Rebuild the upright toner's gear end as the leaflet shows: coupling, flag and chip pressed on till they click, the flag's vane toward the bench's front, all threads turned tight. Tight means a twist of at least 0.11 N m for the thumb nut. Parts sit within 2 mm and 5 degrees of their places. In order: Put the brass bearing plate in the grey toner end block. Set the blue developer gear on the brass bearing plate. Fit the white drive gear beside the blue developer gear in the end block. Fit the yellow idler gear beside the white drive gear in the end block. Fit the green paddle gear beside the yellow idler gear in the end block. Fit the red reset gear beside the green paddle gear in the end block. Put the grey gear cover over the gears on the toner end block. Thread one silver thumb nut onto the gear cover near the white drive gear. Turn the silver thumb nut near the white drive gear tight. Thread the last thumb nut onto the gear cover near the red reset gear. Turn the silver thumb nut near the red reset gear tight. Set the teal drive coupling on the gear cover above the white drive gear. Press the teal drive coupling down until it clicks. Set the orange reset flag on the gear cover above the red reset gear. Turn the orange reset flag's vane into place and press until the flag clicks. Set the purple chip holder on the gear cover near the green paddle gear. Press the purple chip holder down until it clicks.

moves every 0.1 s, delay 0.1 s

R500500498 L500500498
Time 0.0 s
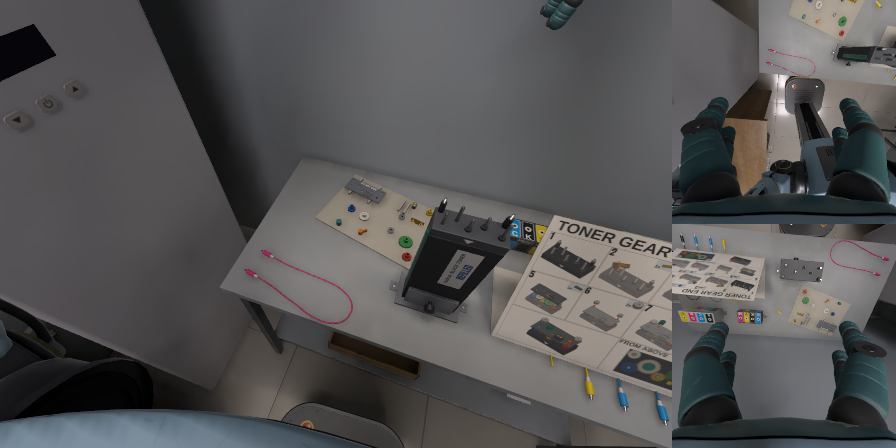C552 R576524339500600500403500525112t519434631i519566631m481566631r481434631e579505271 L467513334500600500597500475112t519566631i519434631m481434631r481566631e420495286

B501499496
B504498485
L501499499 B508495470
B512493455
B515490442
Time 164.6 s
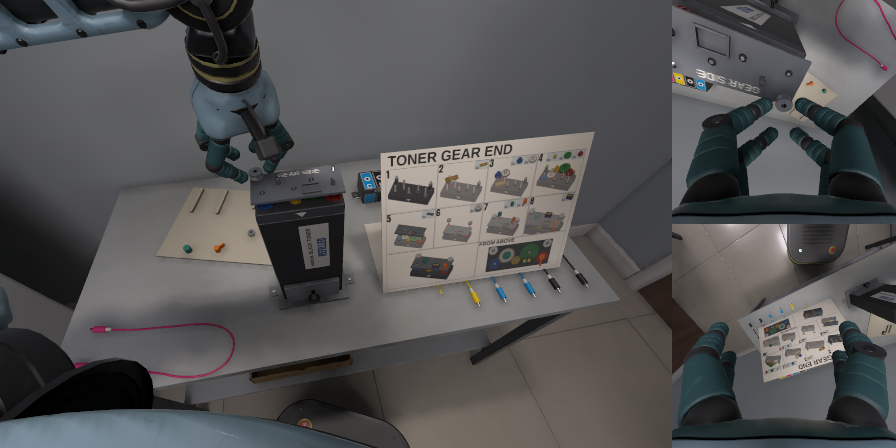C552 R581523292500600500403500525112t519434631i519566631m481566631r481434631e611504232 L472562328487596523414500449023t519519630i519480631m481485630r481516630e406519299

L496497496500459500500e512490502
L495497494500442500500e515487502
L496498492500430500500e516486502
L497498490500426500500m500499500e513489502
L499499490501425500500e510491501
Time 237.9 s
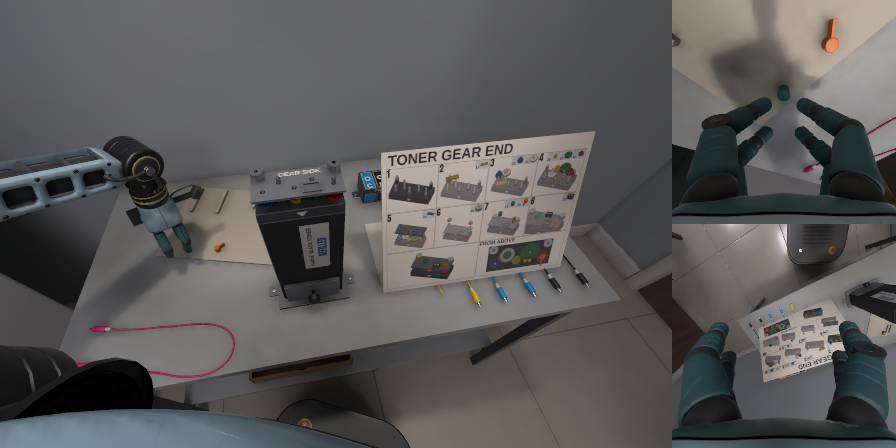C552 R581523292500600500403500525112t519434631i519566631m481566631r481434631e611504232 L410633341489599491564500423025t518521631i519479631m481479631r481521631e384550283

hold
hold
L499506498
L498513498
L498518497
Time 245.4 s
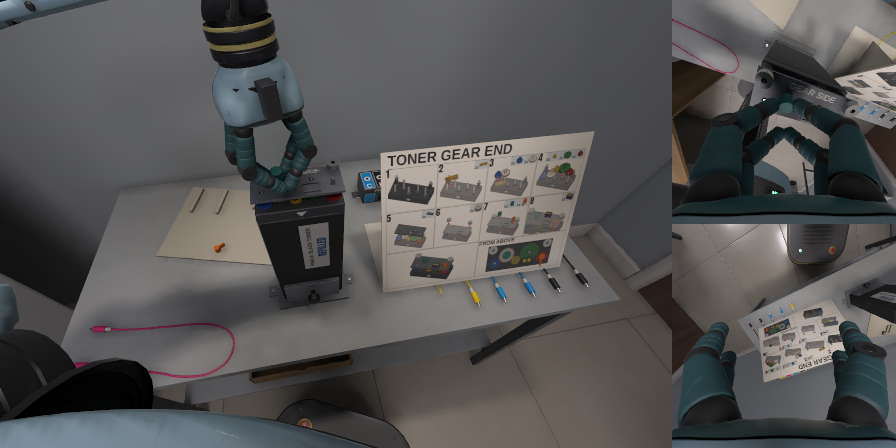C552 R581523292500600500403500525112t519434631i519566631m481566631r481434631e611504232 L484560318507599488587500550011t518515630i519488631m481494630r481506630e408520302

L499507499t500489496i500517492m500515492r500485492
L499508499t500488496i500519492m500517491r500483491
Lt500487495i500519491m500517490r500482490
hold
L499499499
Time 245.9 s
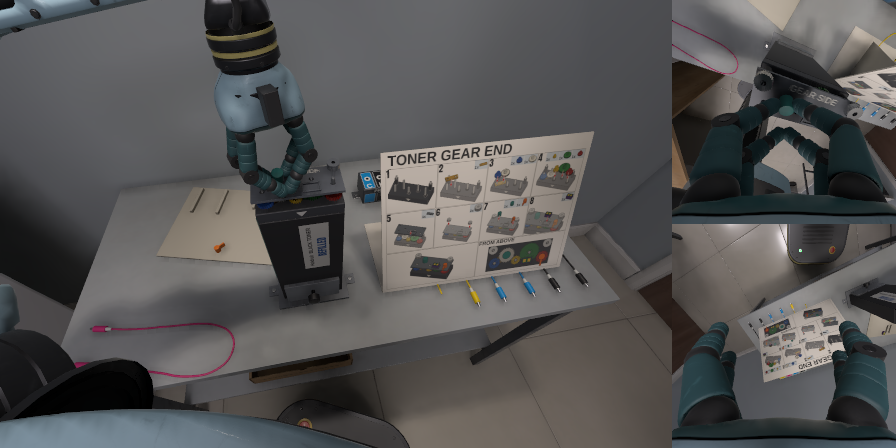C552 R581523292500600500403500525112t519434631i519566631m481566631r481434631e611504232 L484562318507599489587499550009t518515630i519489630m481495630r481505630e408520302

hold
hold
L500501499500500500500
hold
hold
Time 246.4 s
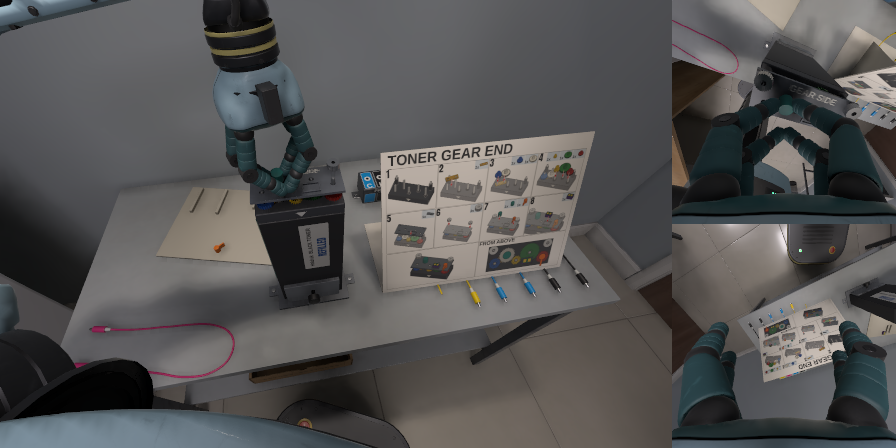C552 R581523292500600500403500525112t519434631i519566631m481566631r481434631e611504232 L484561318507599488587500550010t518515630i519489630m481495630r481505630e408520302

L499500499
Lt500491497i500515494m500513493r500487493
Lt500497499i500505498m500505498r500495498
Lt500501500i500499500m500499500r500501500
L500500498t500503500i500497500m500497500r500503500
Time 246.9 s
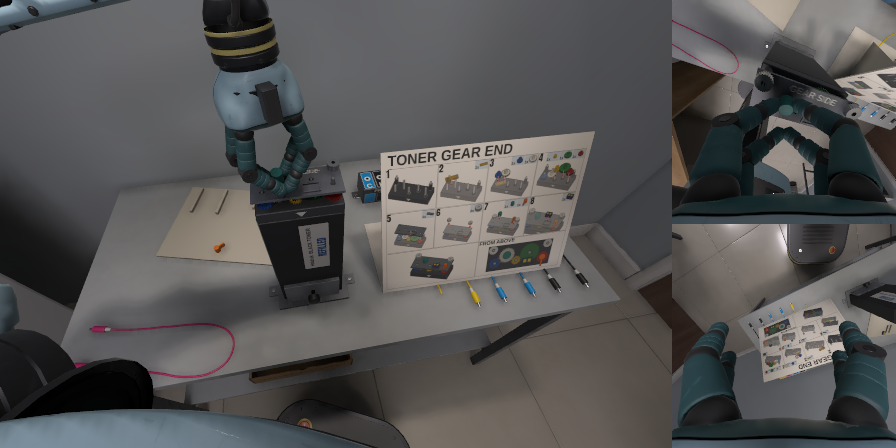C552 R581523292500600500403500525112t519434631i519566631m481566631r481434631e611504232 L483561318507599488587500550011t518515630i519488630m481494630r481506630e408520302

Lt500505500i500495500m500495500r500505500
hold
Lt500502500m500495500r500505500
Lt500499500i500497500m500492500r500508500
Lt500499501m500492501r500508501
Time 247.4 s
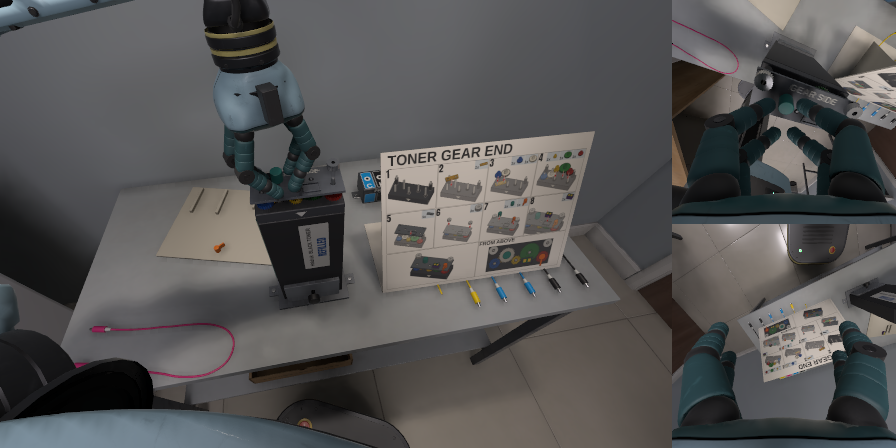C552 R581523292500600500403500525112t519434631i519566631m481566631r481434631e611504232 L484561318507599488587500550021t518520630i519483631m481488630r481512630e408520302

L499497499
L500493499i500498501
L500490499
L500488499m500499500r500501500
L501489499
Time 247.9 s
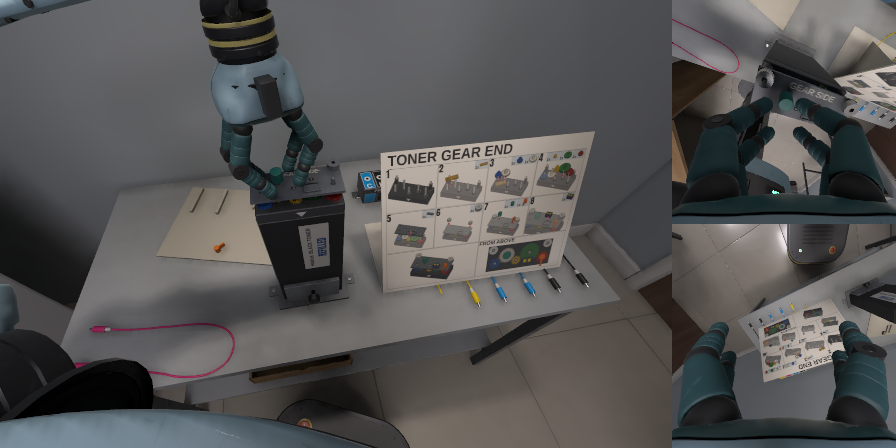C552 R581523292500600500403500525112t519434631i519566631m481566631r481434631e611504232 L484559318507599488587500550023t518519631i519480631m481481631r481519631e408520302

L501491500m500499500
hold
hold
L499499499
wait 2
Lt500495500i500506500m500505500r500495500
hold
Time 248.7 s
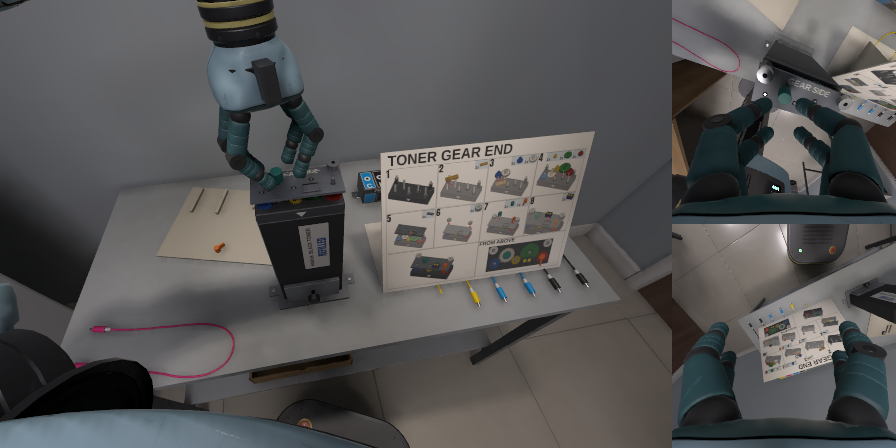C552 R581523292500600500403500525112t519434631i519566631m481566631r481434631e611504232 L484556318507599488587500550023t518519631i519480631m481480631r481519631e409519302

Lt500495500i500506500m500505500r500495500
Lt500495500i500506500m500505500r500495500
Lt500495500i500506500m500505500r500495500
Lt500495500i500506500m500505500r500495500
Lt500495500i500506500m500505500r500495500
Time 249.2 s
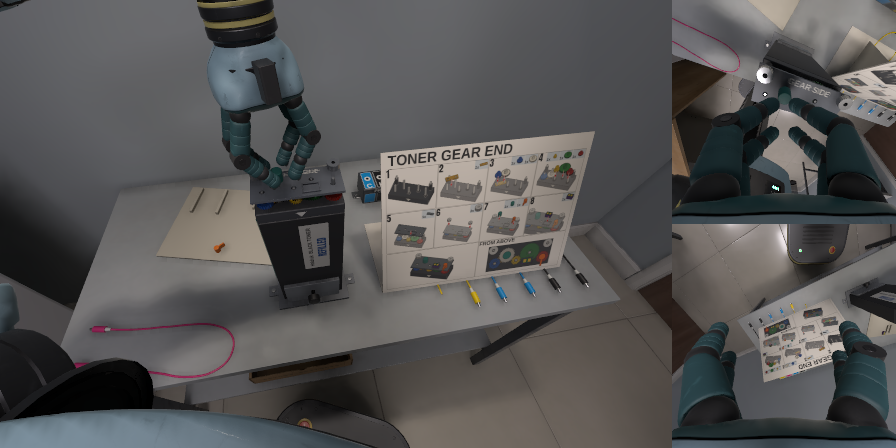C552 R581523292500600500403500525112t519434631i519566631m481566631r481434631e611504232 L484556318507599488587500550007t518511631i519489632m481487631r481512631e409519302

Lt500495500i500506500m500505500r500495500
L500500499t500496500m500505500r500495500
L500501499t500498499i500504498m500502499r500498499
L500503499t500495498i500508497m500505498r500495498
L500504499m500506498r500494498
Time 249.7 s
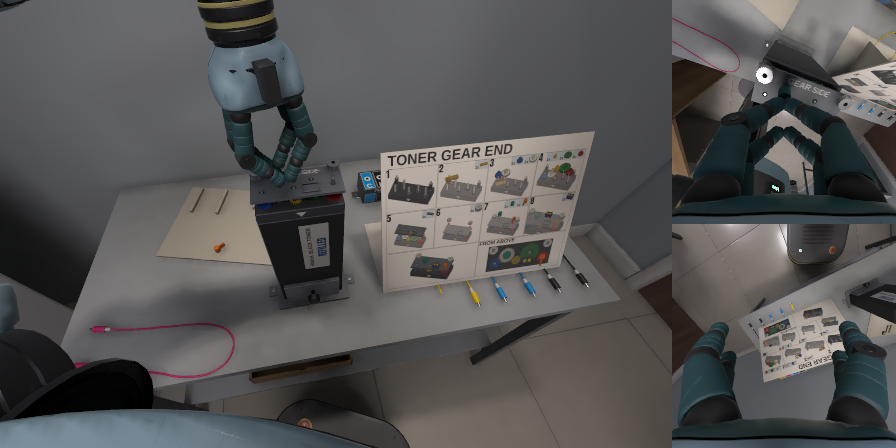C552 R581523292500600500403500525112t519434631i519566631m481566631r481434631e611504232 L484556318507599488587500550000t518507632i519493632m481493631r481507631e409519302

L499504499i500507497r500495498
L499504498m500505498
L500505499
L500506499499500500500t500493497i500511495m500509496r500491496
L500507499t500491496i500514493m500511494r500488494
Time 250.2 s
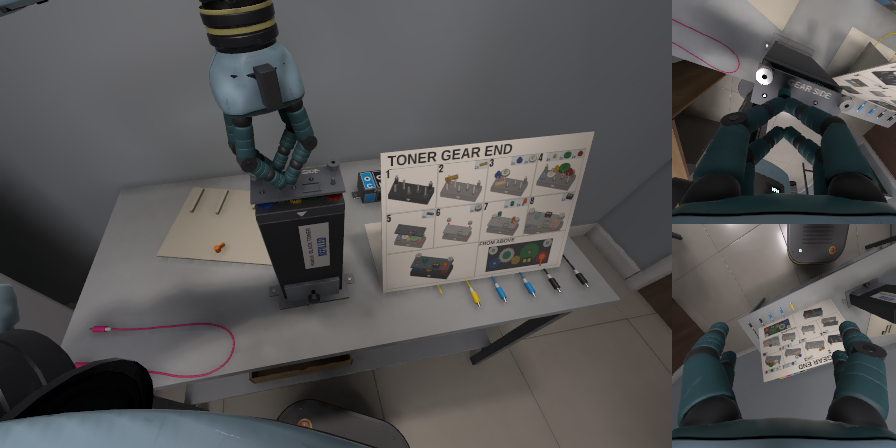C552 R581523292500600500403500525112t519434631i519566631m481566631r481434631e611504232 L484557318507599489587499550000t518506631i519494632m481494631r481506631e409519302

L500508499
L500509499i500514494m500511495r500489495
L500510498
L500507499
L500508499
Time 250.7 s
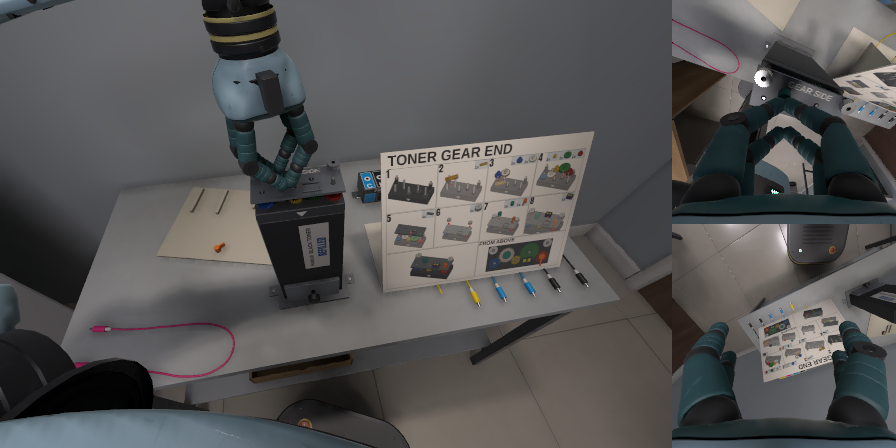C552 R581523292500600500403500525112t519434631i519566631m481566631r481434631e611504232 L484559318507599489587500550000t518506631i519494631m481494631r481506631e409520302

L500510499
L500511499
L500512499i500513494
L500514499
L500500500499500500500
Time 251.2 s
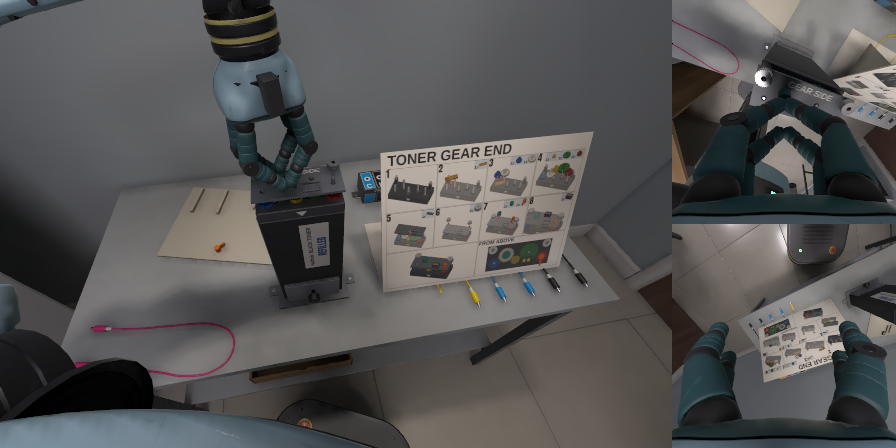C552 R581523293500600500403500525112t519434631i519566631m481566631r481434631e611504233 L484559319506599490587499550000t518506631i519495631m481494631r481506631e409520303

hold
hold
hold
L499501498499500499500
hold
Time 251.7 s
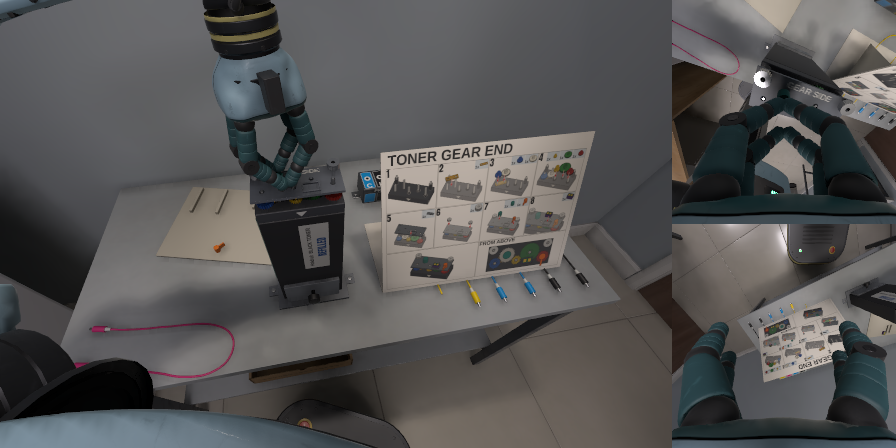C552 R581523292500600500403500525112t519434631i519566631m481566631r481434631e611504232 L484559318506599489587500550000t518505631i519494631m481494631r481506631e409519302

L500501498499500499500
hold
L500500498
L500498498
L500495498
L500492498
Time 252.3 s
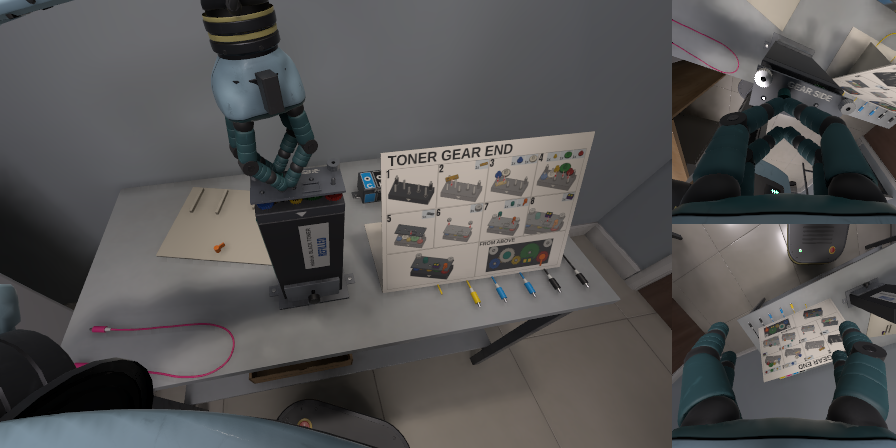C552 R581523292500600500403500525112t519434631i519566631m481566631r481434631e611504232 L484559318507599488587500550000t518505631i519494631m481494631r481506631e409520302

L499491499
hold
L500497499
hold
hold
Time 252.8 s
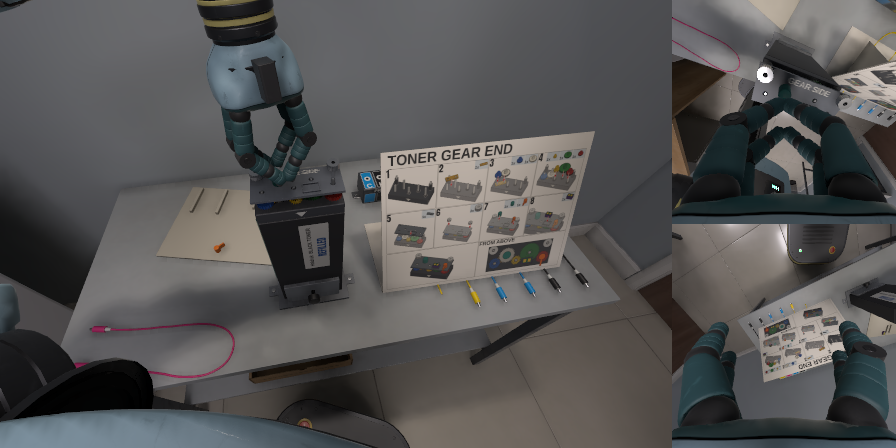C552 R581523292500600500403500525112t519434631i519566631m481566631r481434631e611504232 L484556318507599488587500550000t518505631i519494631m481494631r481506631e409519302

Lt500495498i500509496m500506497r500494497
L499498499t500497498i500506497m500503498r500496498
L497489500t500498498r500497498
L491481503500498500500i500505497
L475479512500491500500t500501499i500501498m500500499r500500499
L459486521500482500500t500506500i500494500m500495500r500506500
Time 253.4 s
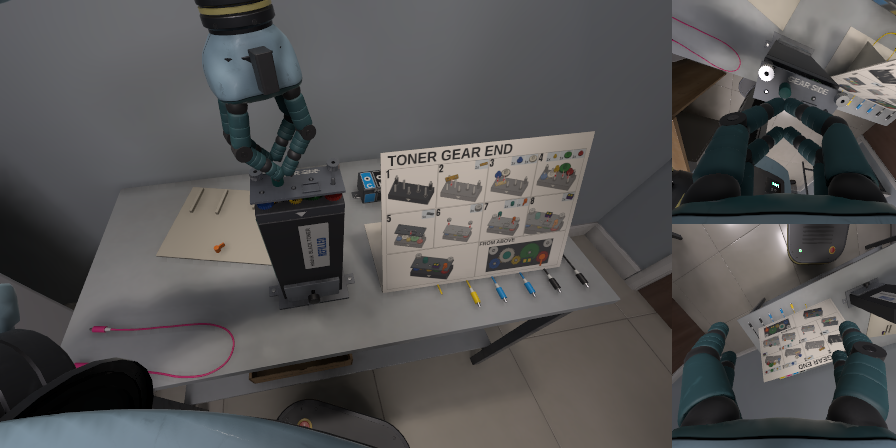C552 R581523292500600500403500525112t519434631i519566631m481566631r481434631e611504232 L483553318507599488586500551000t518507630i519494631m481493631r481506631e409518302

L447505527500474500500t500514501i500485501m500486501r500514501
L445527528500470500500i500486501e465525481
L452549524500469501500e467530481
L461563520500470501500i500496500m500496500e470532481
L468571516500471501500m500499500r500501500
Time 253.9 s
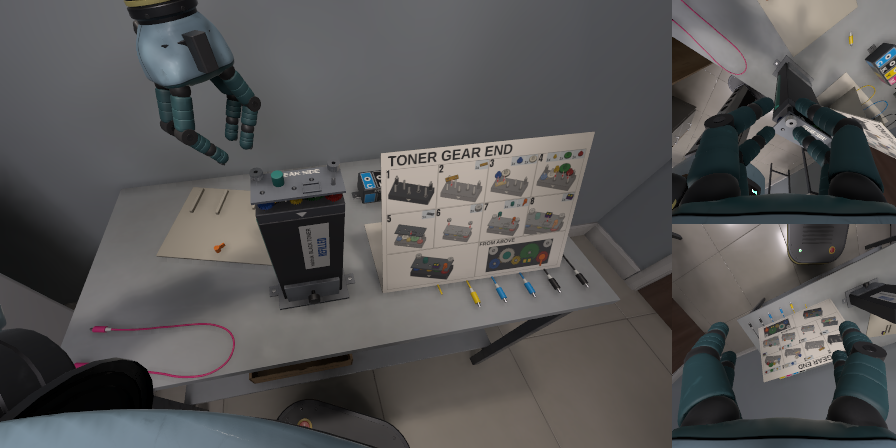C552 R581523292500600500403500525112t519434631i519566631m481566631r481434631e611504232 L464557329512599491564499577024t518520631i519481632m481481631r481519631e397527295

L470573514500471501500
L471573514500471501500t500499500i500501500
L470573514501471501500
L471573514501471500500
L471573514501472500500
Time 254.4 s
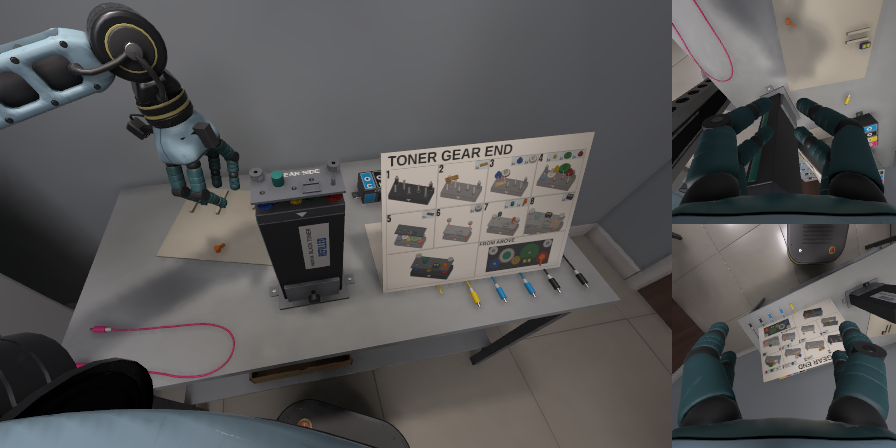C552 R581523292500600500403500525112t519434631i519566631m481566631r481434631e611504232 L450591337514599496521501598024t518520631i519480631m481480631r481520631e386543286

L471573514501472501500
L471572514501472501500
L474568512501475501500
L479561509501479500500
L487546505501487500500
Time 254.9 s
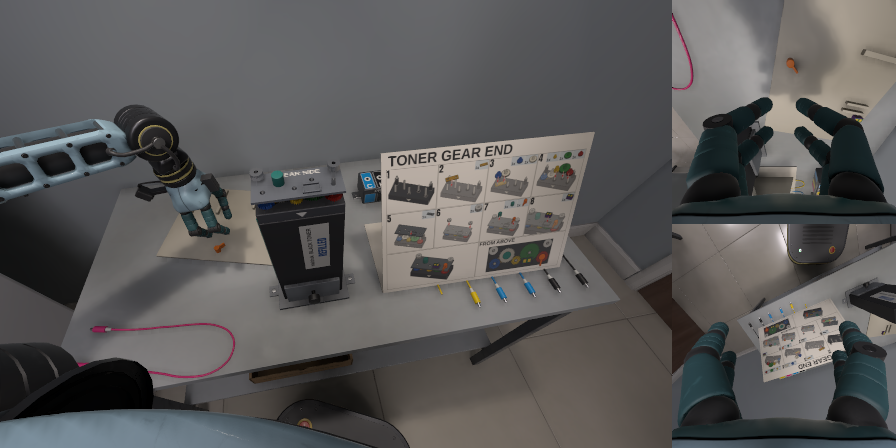C552 R581523292500600500403500525112t519434631i519566631m481566631r481434631e611504232 L439619343514599501485501599023t518520631i519480631m481480631r481520631e385548284

L494532502
L498518500
L500509499
hold
hold
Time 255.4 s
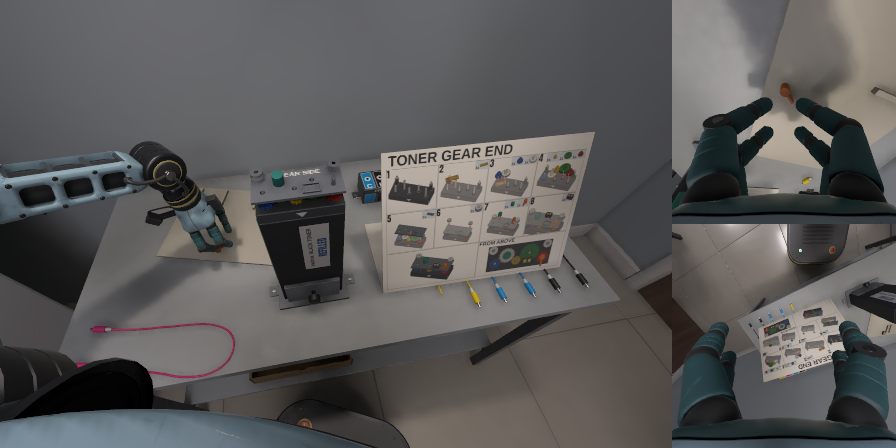C552 R581523292500600500403500525112t519434631i519566631m481566631r481434631e611504232 L435633345514599503473501596024t518520631i519480631m481480631r481520631e386550286

hold
L499507499
L499514499
L498519499501500501500
L499517500
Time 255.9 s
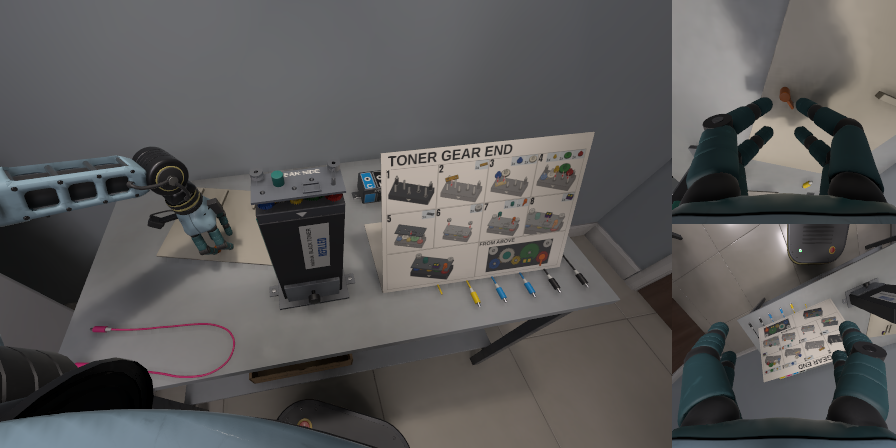C552 R581523292500600500403500525112t519434631i519566631m481566631r481434631e611504232 L435637345514599503473500596024t518520631i519480631m481480631r481520631e386551287

L500512499
hold
hold
Lt500495500i500506500m500506500r500494500
hold
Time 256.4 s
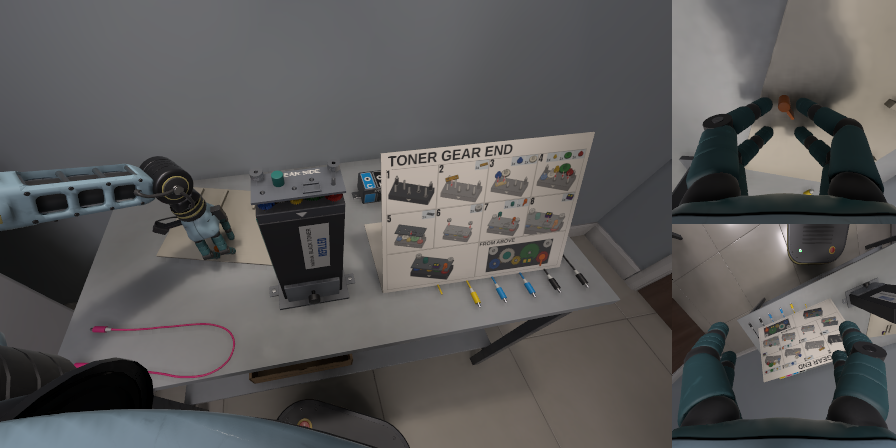C552 R581523292500600500403500525112t519434631i519566631m481566631r481434631e611504232 L435640345513599504473500596023t518520631i519480631m481480631r481520631e387551288

Lt500494500i500506500m500506500r500494500
Lt500494500i500506500m500506500r500494500
Lt500494500i500506500m500506500r500494500
Lt500499500i500501500m500506500r500494500
Li500501499m500506500r500494500
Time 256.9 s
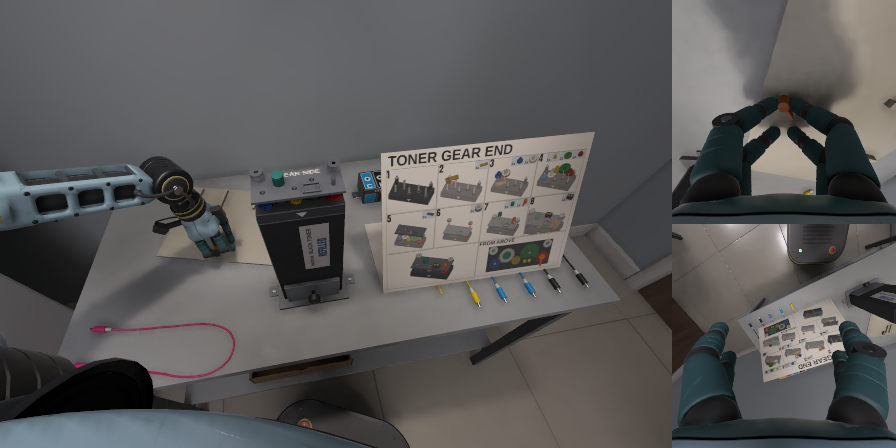C552 R581523292500600500403500525112t519434631i519566631m481566631r481434631e611504232 L435640345513599504473499596009t518512632i519487632m481489631r481511631e387551288

Lm500506500r500494500
Lt500494498i500509497m500504498r500496498
Lt500490496i500514495m500508495r500492495
L500499499t500490496i500515494m500510494r500490494
Lm500509495
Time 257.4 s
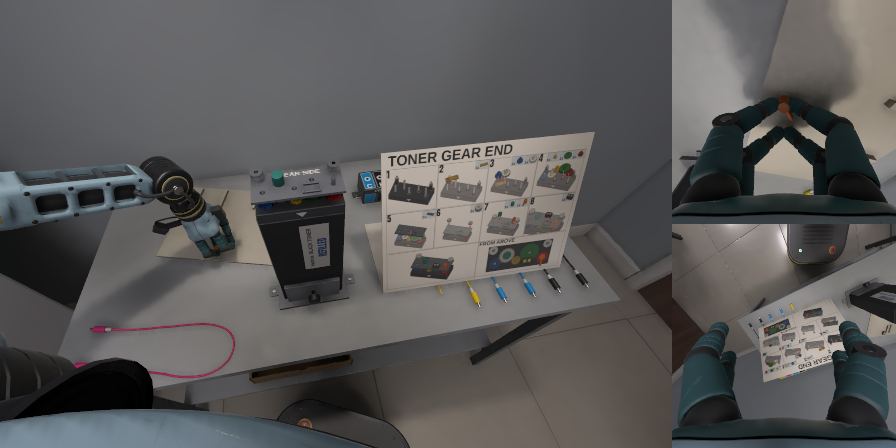C552 R581523292500600500403500525112t519434631i519566631m481566631r481434631e611504232 L435640345513599504473499596008t518511631i519488632m481494630r481506631e387551288

hold
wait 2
L500488499
L501476499
L504462498500505500500
L508452496500511500500
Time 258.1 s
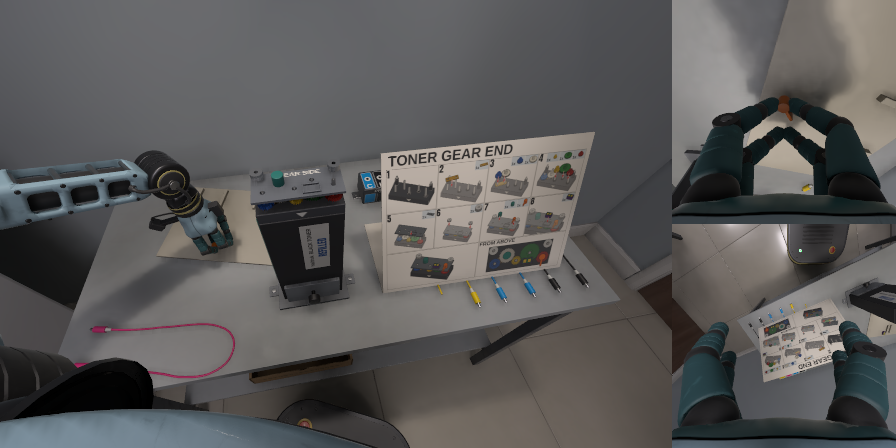C552 R581523292500600500403500525112t519434631i519566631m481566631r481434631e611504232 L435634345513599504474499597007t518511631i519488632m481494630r481506630e386550285

L515441493499523500500
L522431490499532500500
L527425488499540500500
L529422487499543500500
L530421487499544500500
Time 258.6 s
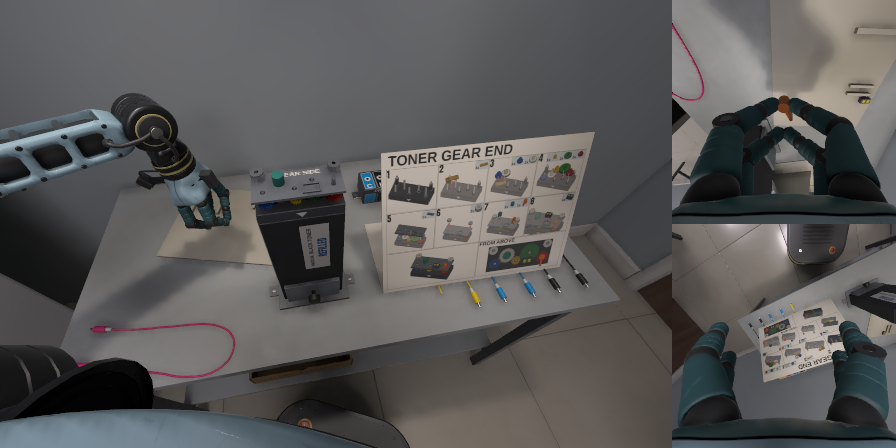C552 R581523292500600500403500525112t519434631i519566631m481566631r481434631e611504232 L444605341514599498519499598007t518511631i519488632m481494630r481506630e385547285

L530421487499544500500
L530421487499544500500e520471524
L530421487499544500500
L533422485499547500500
L538425483499550500500
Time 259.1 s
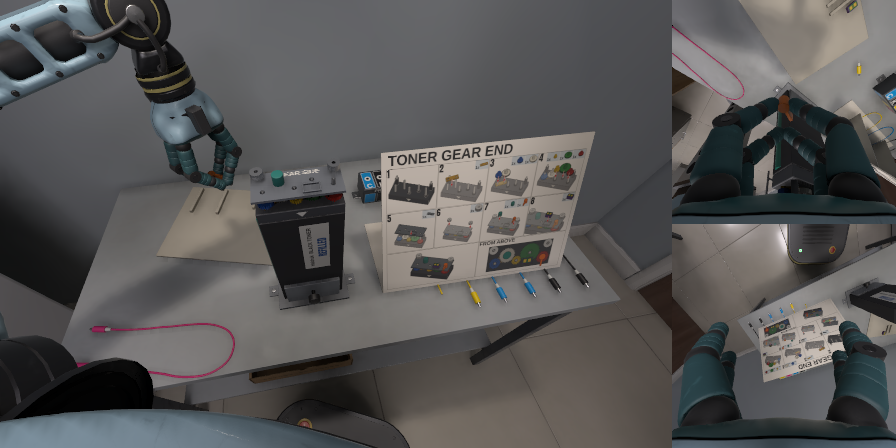C552 R581523292500600500403500525112t519434631i519566631m481566631r481434631e611504232 L455575336510599491570499571007t518511631i519488632m481494630r481506630e391538292

L548437478499551500500
L559451474499550500500
L569471469499547500500e553470527
L575487467500545500500
L572500468500542500500
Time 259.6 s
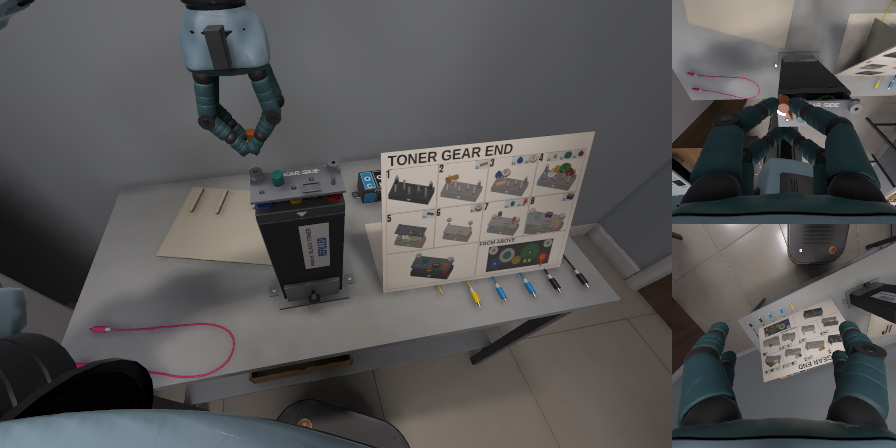C552 R581523292500600500403500525112t519434631i519566631m481566631r481434631e611504232 L481552325499599487600501500007t518511631i519488632m481494630r481506630e413522306

L564507471499538499500
L545513479499526499500
L526517487
L510515494
L503510497500501499500
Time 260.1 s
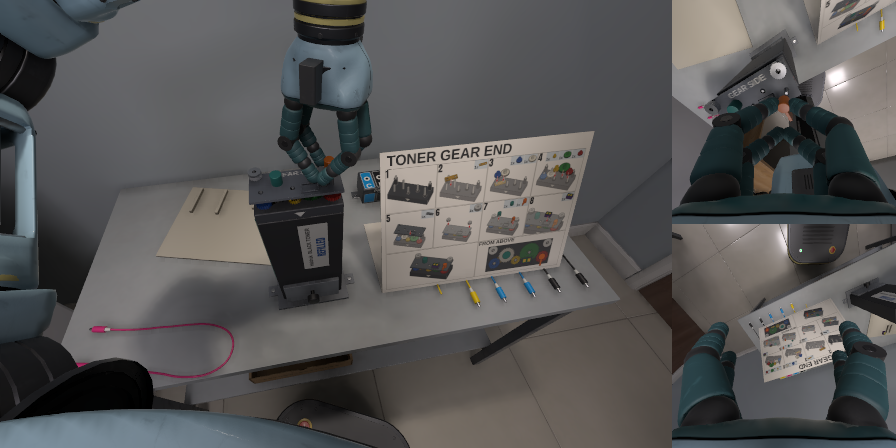C552 R581523292500600500403500525112t519434631i519566631m481566631r481434631e610504232 L499557317494599487594501466007t518511631i519488632m481494630r481506630e428520312

hold
hold
L500500499500500499500
hold
hold
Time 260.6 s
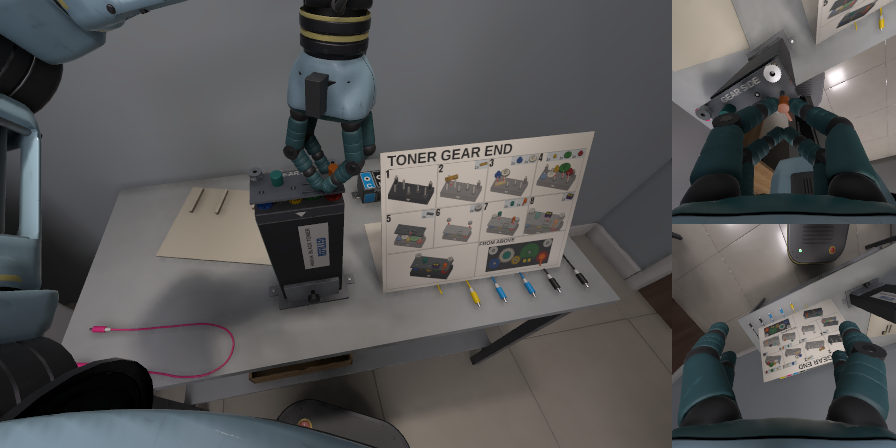C552 R581523292500600500403500525112t519434631i519566631m481566631r481434631e610504232 L499559317495599487594500465007t518511631i519488632m481494630r481506630e428521312

L499500499500499500500
L499501500500493500500
L500502501500487500500
L500504501500488500500
L500505500500493500500e499498499
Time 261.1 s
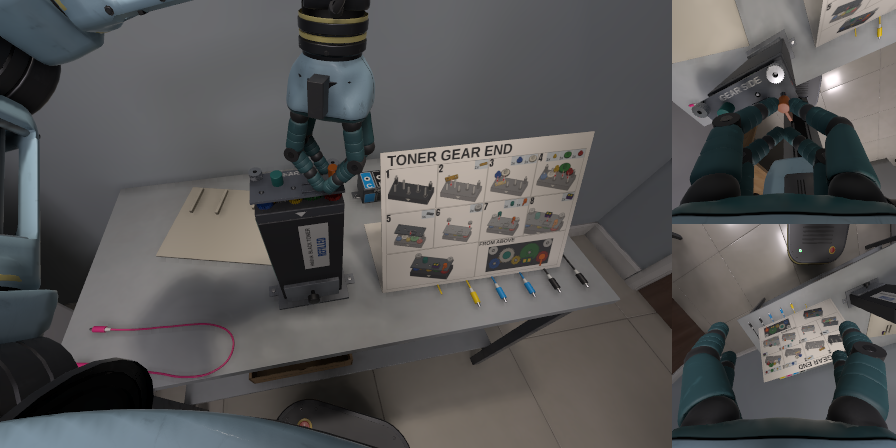C552 R581523292500600500403500525112t519434631i519566631m481566631r481434631e611504232 L499559318496599487597500474007t518511631i519488632m481494630r481506630e428521312

L499506499
L499506499
L500506499
L500506499
L499504499
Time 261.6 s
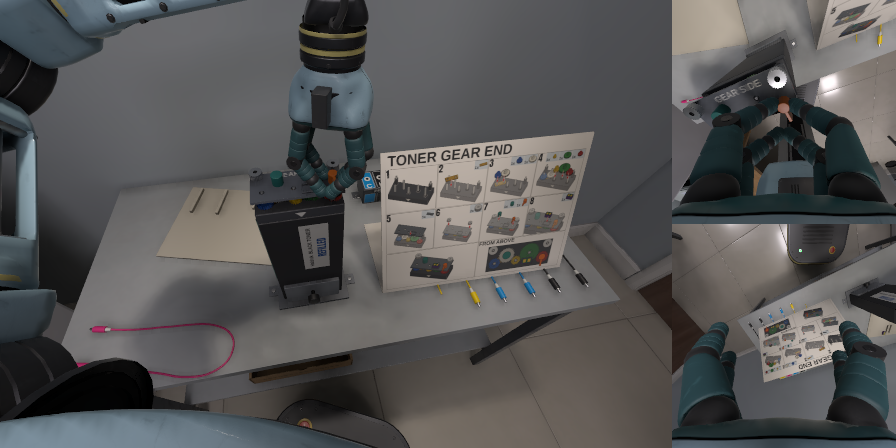C552 R581523292500600500403500525112t519434631i519566631m481566631r481434631e611504232 L500562318497599486597500478007t518511631i519488632m481494630r481506630e427521312

L499502499
hold
hold
L499500499
Lt500494498i500511496m500507497r500494497
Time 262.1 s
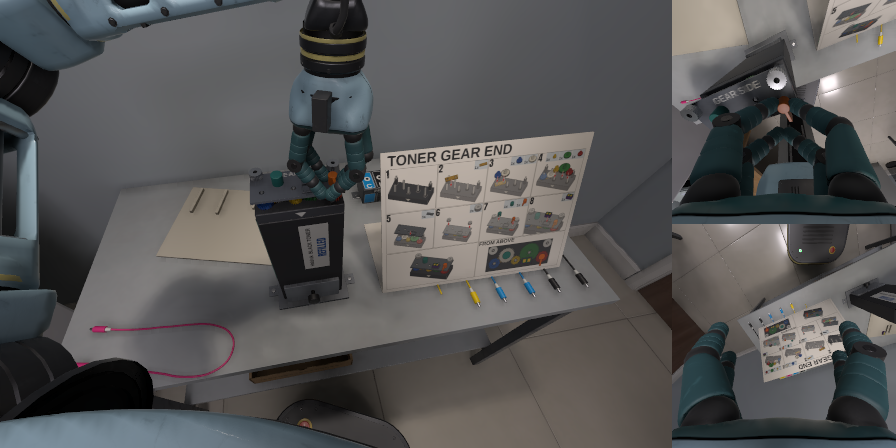C552 R581523292500600500403500525112t519434631i519566631m481566631r481434631e611504232 L499563318497599487597500478007t518511631i519488632m481494630r481506630e427521312

Lt500498499i500504499m500502499r500498499
Lt500501500i500499500m500499500r500501500
Lt500503500i500497500m500497500r500503500
Lt500505500i500495500m500495500r500505500
Lt500508500i500493499m500490500r500510500
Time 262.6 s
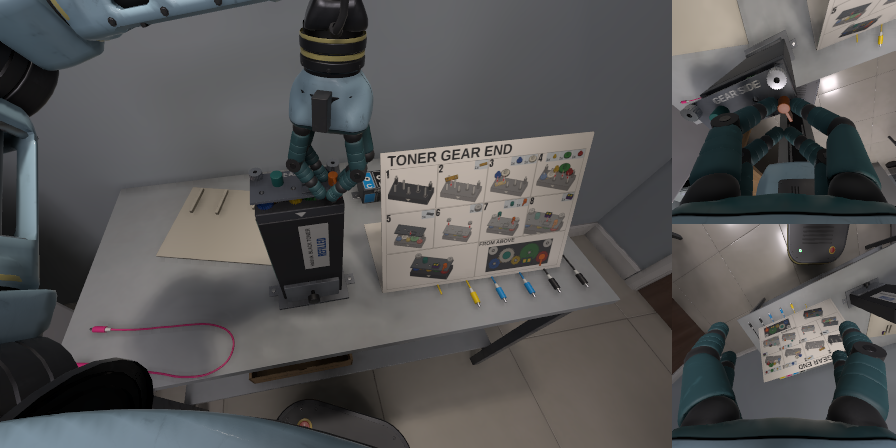C552 R581523292500600500403500525112t519434631i519566631m481566631r481434631e611504232 L499563318497599487597500478012t518514631i519486632m481492630r481508630e427521312

Lt500504500i500493499
L499499499i500493500m500493501
Li500493501r500503501
L499497499i500494501
L499494499m500499500r500501500
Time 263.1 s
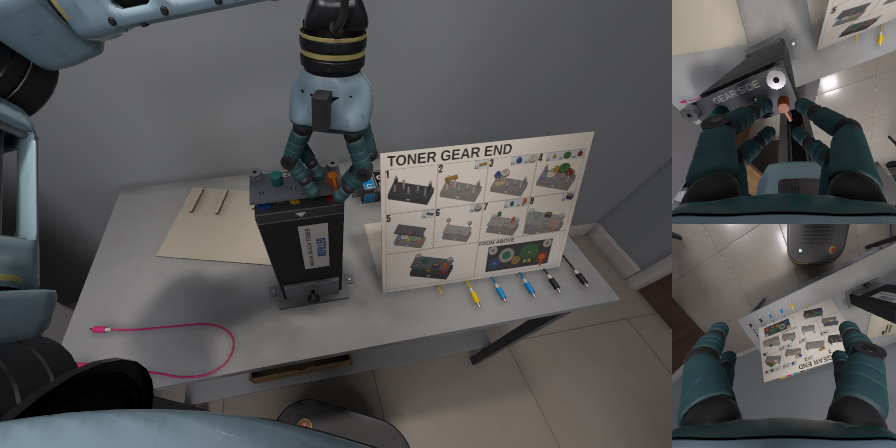C552 R581523292500600500403500525112t519434631i519566631m481566631r481434631e611504232 L499562318497599486597500478024t518519631i519479631m481482631r481518631e427521312

L499491499i500501500
L499489499i500503500
L499489498i500504500
L499491498
hold
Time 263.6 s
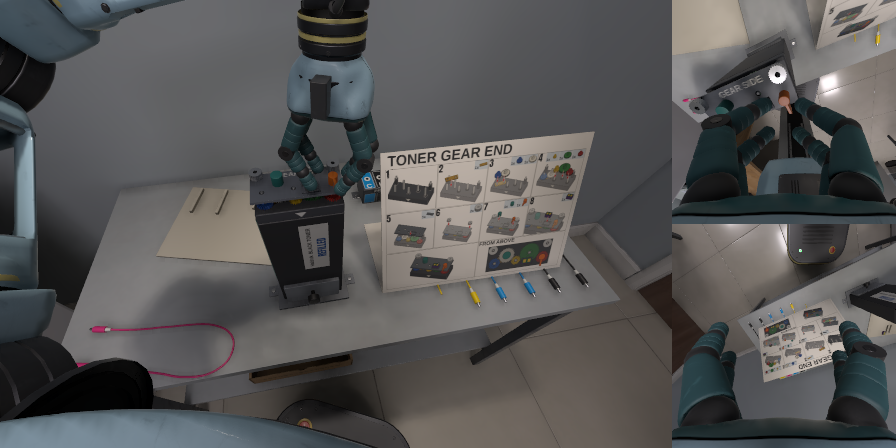C552 R581523292500600500403500525112t519434631i519566631m481566631r481434631e611504232 L499558317497599487597500478022t518519631i519481631m481482631r481518631e427520312

L498497499
hold
hold
hold
L499505499
L499509499
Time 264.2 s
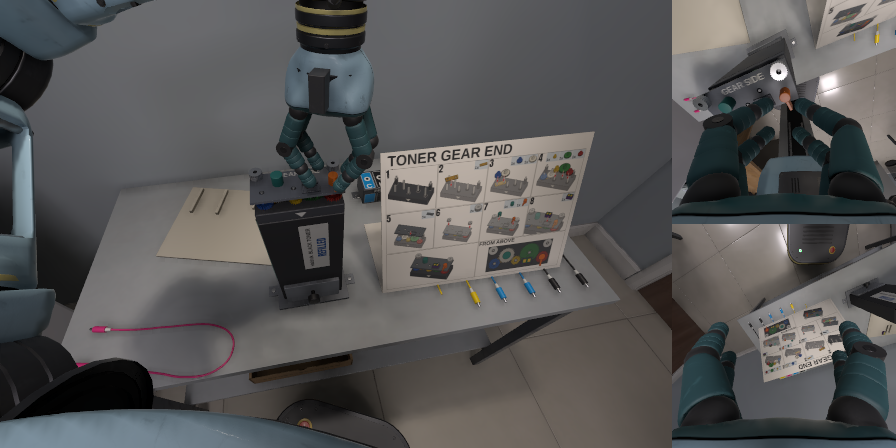C552 R581523292500600500403500525112t519434631i519566631m481566631r481434631e611504232 L499558317497599486597500478021t518519631i519481631m481482631r481518631e427520311

L499512499
L499511499
L499508499
hold
hold
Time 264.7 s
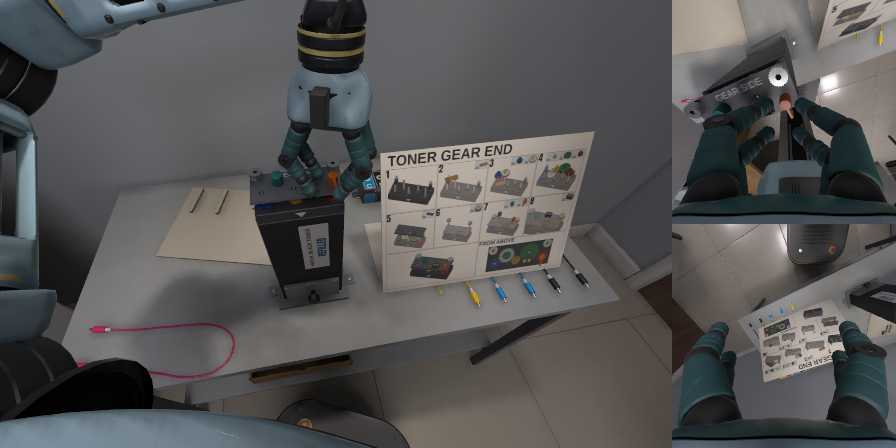C552 R581523292500600500403500525112t519434631i519566631m481566631r481434631e611504232 L499562317497599486597500478021t518519631i519481631m481482631r481518631e427521312

Lt500495500i500505500m500505500r500496500
hold
Lt500495500i500505500m500505500r500496500
Lt500495500i500505500m500505500r500496500
Lt500495500i500505500m500505500r500496500
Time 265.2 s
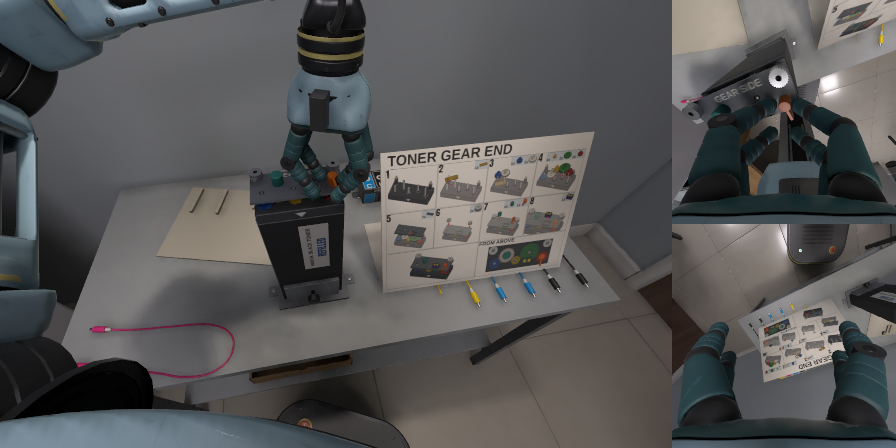C552 R581523292500600500403500525112t519434631i519566631m481566631r481434631e611504232 L499562317497599486597500478012t518514631i519486631m481486631r481514631e427522312

Lt500500499i500501500m500505500r500496500
Lt500501499m500505500r500496500
Li500500499m500505500r500496500
Lm500505500r500496500
Lm500503500r500496500
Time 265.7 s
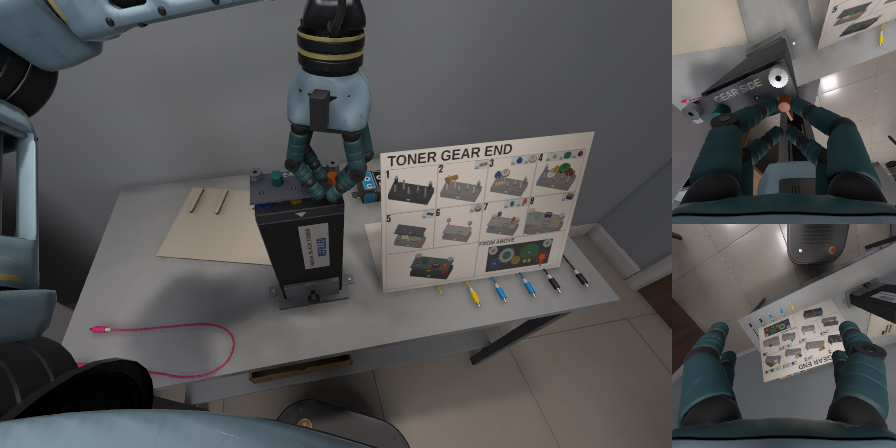C552 R581523292500600500403500525112t519434631i519566631m481566631r481434631e611504232 L499562317497599486597500478011t518514631i519487631m481493631r481509631e427522312

Li500502500r500499500
Lt500496499i500507498m500506497r500495498
Lt500493497i500511496m500511494r500490495
Lt500492497i500511496m500511494r500489495
Li500511496m500511495r500489495
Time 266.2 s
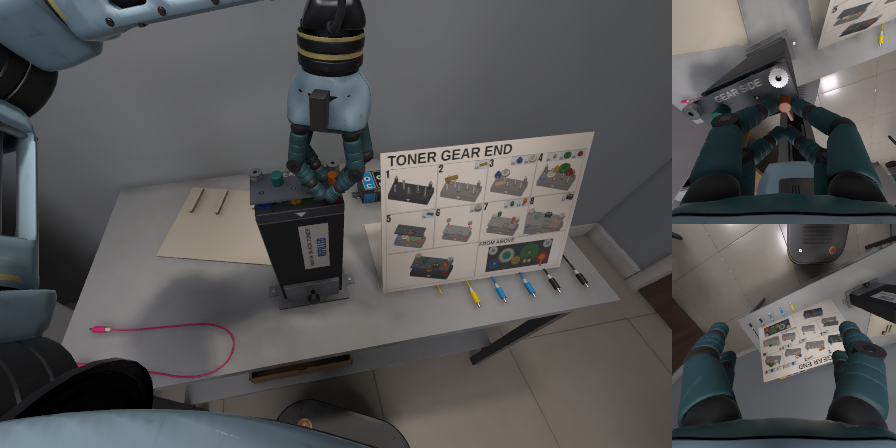C552 R581523292500600500403500525112t519434631i519566631m481566631r481434631e611504232 L499562317497599486597500478008t518513631i519489631m481495631r481507631e427522312

Lm500511495
hold
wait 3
L499499499500506500500
L498499500500511500500
L497500500500516500500
